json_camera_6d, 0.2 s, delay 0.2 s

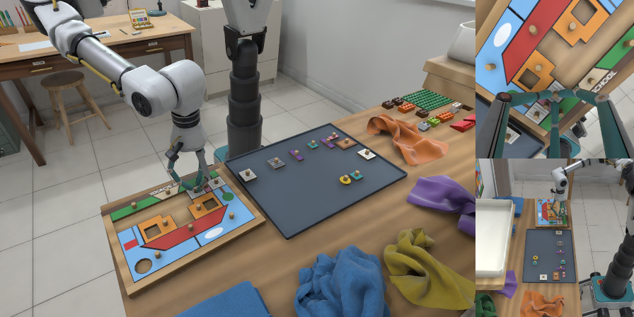R -111 73 739, 0 76 65, -68 -48 56, 14, tips 0 -12 198, 11 8 199, -12 7 199. Base. Camera 1288, -1 -77 -64
{"arm": {"position": [-0.111, 0.073, 0.739], "rotation": [-0.733, 0.445, -0.515, -0.681, -0.478, 0.555], "gripper": 0.014, "thumb": [0.000, -0.012, 0.198], "index": [0.011, 0.008, 0.199], "middle": [-0.012, 0.007, 0.199]}, "base": [0.000, 0.000, 0.000]}

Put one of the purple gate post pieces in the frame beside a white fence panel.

{"arm": {"position": [-0.049, 0.034, 0.752], "rotation": [-0.733, 0.445, -0.515, -0.681, -0.479, 0.554], "gripper": 0.021, "thumb": [0.000, -0.016, 0.199], "index": [0.014, 0.009, 0.199], "middle": [-0.015, 0.009, 0.199]}, "base": [0.000, 0.000, 0.000]}
